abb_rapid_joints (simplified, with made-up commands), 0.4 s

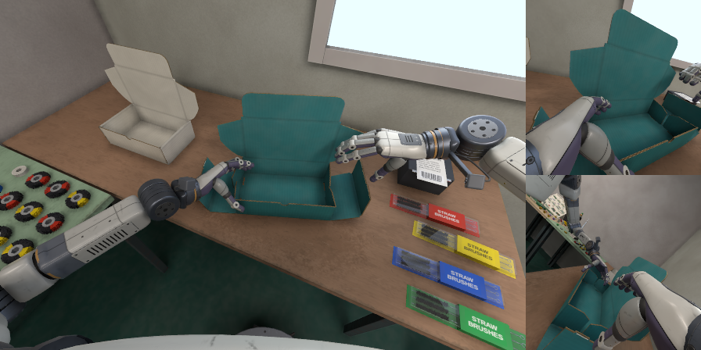R joints 47 65 -50 99 138 -60 -78, 494 -207 157, 10 52 -85, 5 85 53, 96, tips 15 -12 123, 21 106 124, 4 106 125, -12 106 122, -27 99 105. L joints 20 50 -44 117 51 -23 54, 492 68 70, 4 -81 -58, -97 11 -21, 96, tips 15 19 119, 21 -112 120, 4 -112 122, -13 -113 118, -30 -115 94. Torso joints 608. Base. Head 3 50. Camera 125 4 565, 64 3 -77, 5 -100 0
T_ROB_R: MoveAbsJ [47.1,65.3,-50.3,98.6,137.9,-59.8,-78.2], v10, fine, tool0;
T_ROB_R: g_MoveTo 96.0;
T_ROB_R: Set_thumb [14.9,-12.4,122.9];
T_ROB_R: Set_index [21.2,105.8,123.9];
T_ROB_R: Set_middle [3.6,106.0,125.5];
T_ROB_R: Set_ring [-12.3,106.1,121.6];
T_ROB_R: Set_little [-27.0,98.8,105.1];
T_ROB_L: MoveAbsJ [20.3,49.6,-44.2,116.7,51.5,-22.8,54.0], v10, fine, tool0;
T_ROB_L: g_MoveTo 96.0;
T_ROB_L: Set_thumb [15.1,18.7,119.4];
T_ROB_L: Set_index [20.9,-112.4,120.3];
T_ROB_L: Set_middle [3.9,-112.5,121.5];
T_ROB_L: Set_ring [-12.8,-112.8,118.3];
T_ROB_L: Set_little [-29.5,-114.8,94.4];
Set_torso [608.4];
Set_base [0.0,0.0,0.0];
Set_head [2.9,50.4];

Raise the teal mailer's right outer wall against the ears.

T_ROB_R: MoveAbsJ [39.4,61.9,-44.8,89.7,147.4,-65.5,-96.3], v100, fine, tool0;
T_ROB_R: Set_thumb [14.9,-12.8,122.8];
T_ROB_R: Set_index [21.4,106.1,123.7];
T_ROB_R: Set_middle [3.6,106.4,125.4];
T_ROB_R: Set_ring [-12.2,107.2,121.3];
T_ROB_R: Set_little [-27.8,104.1,102.2];
T_ROB_L: MoveAbsJ [20.6,49.6,-44.9,115.8,52.7,-22.7,53.8], v10, fine, tool0;
T_ROB_L: Set_thumb [13.6,15.6,120.4];
T_ROB_L: Set_index [20.9,-111.8,120.0];
T_ROB_L: Set_middle [3.9,-112.5,121.8];
T_ROB_L: Set_ring [-16.8,-109.9,119.4];
T_ROB_L: Set_little [-28.9,-116.8,92.2];
Set_base [-0.1,0.0,0.0];
Set_head [3.1,50.4];
